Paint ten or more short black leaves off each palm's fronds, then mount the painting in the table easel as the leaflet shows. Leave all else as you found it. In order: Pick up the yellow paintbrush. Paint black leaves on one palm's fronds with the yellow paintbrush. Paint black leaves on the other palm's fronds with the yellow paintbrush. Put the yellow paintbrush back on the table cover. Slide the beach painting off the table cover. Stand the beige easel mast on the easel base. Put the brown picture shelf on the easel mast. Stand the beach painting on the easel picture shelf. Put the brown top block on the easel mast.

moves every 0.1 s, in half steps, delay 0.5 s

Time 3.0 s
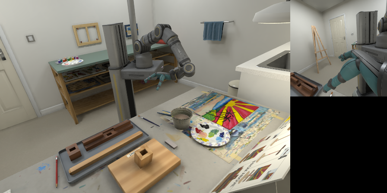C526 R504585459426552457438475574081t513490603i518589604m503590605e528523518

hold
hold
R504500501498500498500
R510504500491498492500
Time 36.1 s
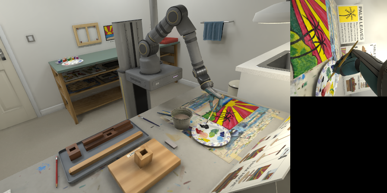C526 R580617428471587460580499440000t513535605i517545605m504546606e541504475

hold
R500508496
R503518495
R504524493
R504524496
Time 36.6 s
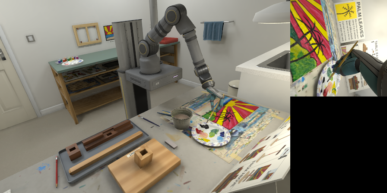C526 R580617428471589464578500438000t513535605i517545605m504546606e541504475

R504520497
R502516501
hold
hold
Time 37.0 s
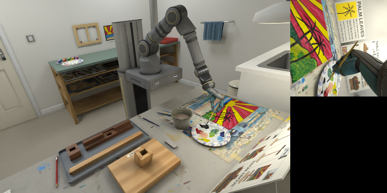C526 R581619427471588464578500438000t513535605i517545605m504546606e542506474

hold
hold
hold
hold
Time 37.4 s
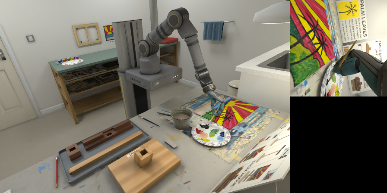C526 R581622427471588464578500438000t513535605i517545605m504546606e543508473

hold
R500498500
R502486501
R508474506500498500500
R525466521500494500500
R543468539500490500500
R563478558500486500500
R577490569500484500500
R584502575500482500500
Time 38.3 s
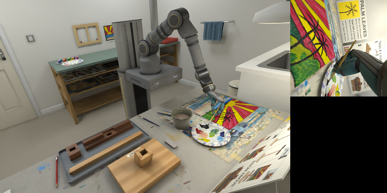C526 R582621427471588464578500438000t513535605i517545605m504546606e543507474

R585508575500482500500
R585510575500480500500e534524521
R584508575500482500500e533526519
R577508569501482498500
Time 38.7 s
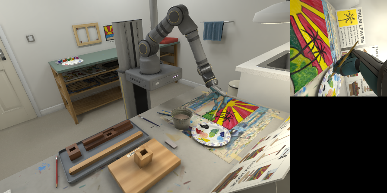C526 R590616434473588462582500443000t513535605i517544605m504546606e545505479

R565510559501486498500
R546514543501488498500
R530516526
R514512512500496500500
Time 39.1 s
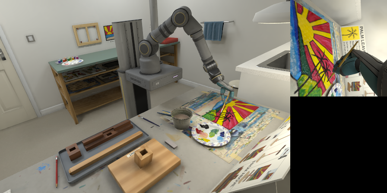C526 R606618448478588459588500453000t513535605i517544605m504546606e552509484

hold
hold
hold
hold
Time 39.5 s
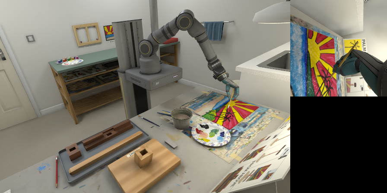C526 R617620458481588457592500461000t513535605i517544605m504546606e556513486

hold
hold
R499496497
hold
hold
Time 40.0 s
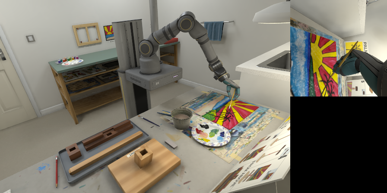C526 R619621459482588457592500462000t513535605i517544605m504546606e557514487

hold
R497504501
R496508503
R496510503
R496506503
R491502505
R483500507
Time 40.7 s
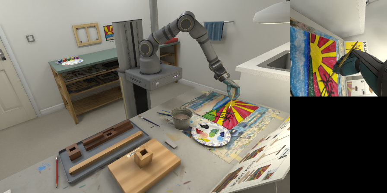C526 R619621459482588457592500462000t513535605i517544605m504546606e557514487

R476500508500502500500
R471498508
R478490505
R486482502500502500500
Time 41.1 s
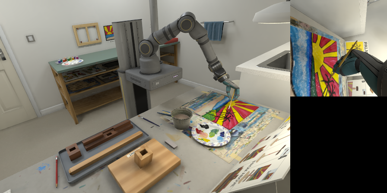C526 R618622460482588457592500462000t513535605i517544605m504546606e557514487

R502486501m500495498
R517492502500498500500
R525500503
R528502503500496500500
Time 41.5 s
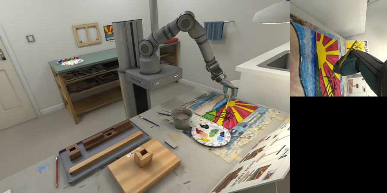C526 R614622461482588457592500461000t513535605i517544605m504546606e556512487

R519508503
R511510501
R502510501501498498500
hold
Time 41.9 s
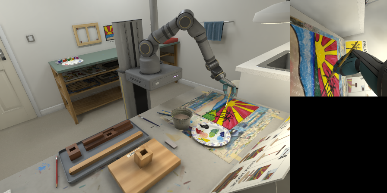C526 R616620462482588457592500461000t513535605i517545605m503546606e556512488

R490502502
R482500505500502500500
R476500508
R473498509
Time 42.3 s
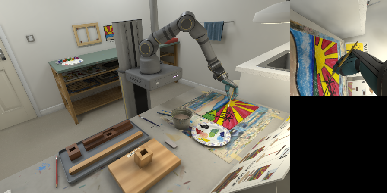C526 R619622462482588457593500462000t513535605i517545605m503546606e557514488

R477490506500502500500
R482482500
R484482488500504500500
R476488472502506501500
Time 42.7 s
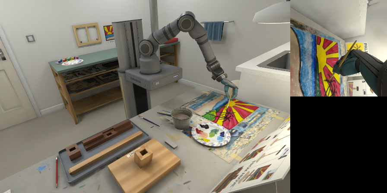C526 R616622463482588457593500462000t513535605i517545605m503546606e557513488

R459490451502510501500
R445488435500514500500
R432486420500518500500
R427484413500518500500
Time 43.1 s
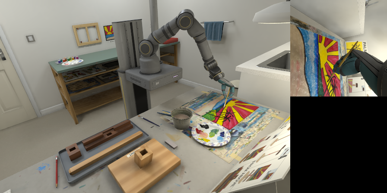C526 R613620464482588457592500461000t513535605i517545605m503546606e555510488

R426484410500518500500
R426486410499518502500e462484468
R429492414499518502500
R432500417499518502500
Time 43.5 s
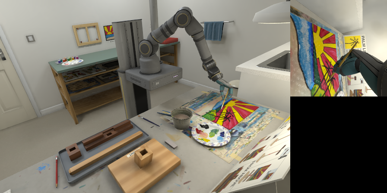C526 R604618454479588459589500454000t513535605i517545605m503546606e551507485

R446508433500514500500
R459518451500510500500
R471524468500506500500
R480526477500504500500
